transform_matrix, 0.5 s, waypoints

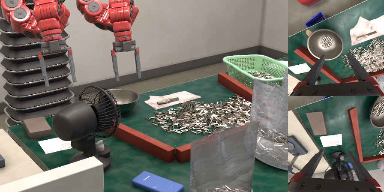R 650 -222 190, 38 -3 -92, 32 94 10, 80. L 610 75 134, 28 -4 -96, 28 96 4, 74. Camera 2052 -864 752, -76 53 -37, 57 82 1
right matrix: -0.866 0.320 0.384 0.650 0.335 0.942 -0.030 -0.222 -0.371 0.103 -0.923 0.190; gripper: 0.080
left matrix: -0.919 0.279 0.278 0.610 0.278 0.960 -0.044 0.075 -0.279 0.037 -0.960 0.134; gripper: 0.074

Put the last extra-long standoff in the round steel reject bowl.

right matrix: -0.866 0.319 0.384 0.650 0.334 0.942 -0.030 -0.222 -0.371 0.102 -0.923 0.190
left matrix: -0.923 0.279 0.264 0.610 0.279 0.960 -0.037 0.097 -0.264 0.039 -0.964 0.161; gripper: 0.080
